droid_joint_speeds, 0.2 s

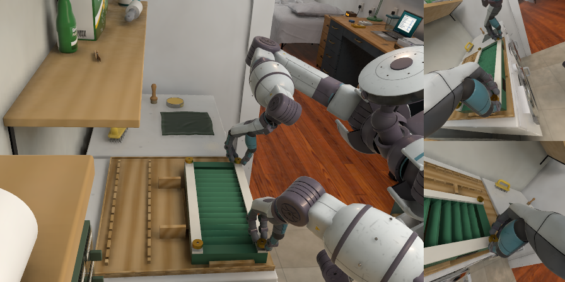R joints 147 48 -99 140 72 -109 127, 569 -165 79, 4 -3 -100, 77 -64 4, 19, tips 21 39 153, 33 79 154, 8 78 153. L joints 129 78 -82 126 112 -62 -25, 578 247 79, 2 -3 -100, -33 94 -4, 19, tips 23 -38 153, 33 -75 154, 8 -79 154. Torso joints 265. Base. Camera 873 1059 825, -14 -87 -48, -99 12 7

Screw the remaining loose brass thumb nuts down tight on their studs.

[0.02, 0.00, -0.01, 0.00, 0.01, 0.01, 0.00, 0.96, 0.000, -0.006, 0.001, 0.000, 0.000, 0.000, 0.000, 0.000, 0.000, 0.03, -0.25, -0.07, -0.38, 0.71, -0.51, -1.40, 0.97, 0.000, 0.006, 0.000, 0.000, 0.000, 0.000, 0.005, -0.005, 0.004, -0.003, 0.000, 0.000, 0.00]
